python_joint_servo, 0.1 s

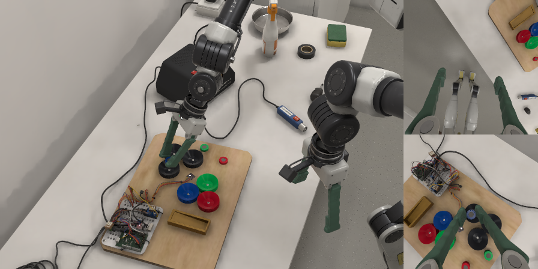R joints -50 140 44 88 -29 -11 132, 725 -370 73, 48 5 -87, 11 -99 0, 24. L joints 147 1 -114 98 -63 23 -173, 513 10 240, 0 0 -100, 0 -100 0, 124. Torso joints 407. Camera 963 550 1169, -23 -64 -73, -93 37 -3
right.servo_j([-0.870, 2.449, 0.769, 1.543, -0.504, -0.199, 2.296])
right.gripper.move(0.024)
left.servo_j([2.568, 0.014, -1.989, 1.717, -1.097, 0.400, -3.011])
left.gripper.move(0.124)
torso.move(0.407)

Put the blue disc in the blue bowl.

right.servo_j([-0.873, 2.498, 0.776, 1.588, -0.486, -0.214, 2.257])
right.gripper.move(0.020)
left.servo_j([2.568, 0.015, -1.989, 1.719, -1.096, 0.399, -3.010])
